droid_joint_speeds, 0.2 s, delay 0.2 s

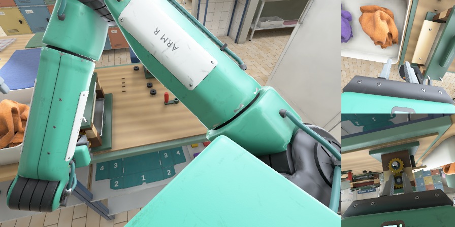R joints 118 -5 -127 121 -113 96 -24, 508 -47 108, 74 -44 -50, 51 86 1, 22. L joints 103 13 -89 63 99 -98 20, 706 48 239, 1 -1 -100, -51 -86 0, 34. Torso joints 629. Base. Head -44 47. Camera 113 -54 534, 49 -47 -73, -69 -72 0

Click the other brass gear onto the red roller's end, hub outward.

[0.00, -0.02, 0.02, 0.01, 0.02, 0.02, 0.02, 1.00, 0.00, 0.00, 0.00, 0.01, 0.00, 0.00, 0.00, 0.69, 0.000, 0.000, 0.000, 0.00, 0.00, 0.00]
